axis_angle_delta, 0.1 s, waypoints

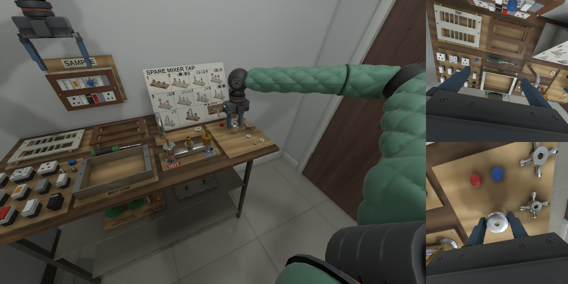R 687 -380 893, 0 0 -100, 1 -100 0, 47. L 828 185 1176, 0 0 -100, 0 -100 0, 110. Base. Head -23 38. Camera 142 -36 1293, 72 -31 -62, -39 -92 0

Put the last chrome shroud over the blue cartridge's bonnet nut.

right position: -1.8 4.2 5.5; rotation: -0.39 -0.92 -0.05 0.3; gripper: 4.2
left position: 0.0 0.1 0.0; rotation: -0.71 -0.71 -0.01 0.1
base: 0.0 -0.1 0.0
head: 0.6 -0.1
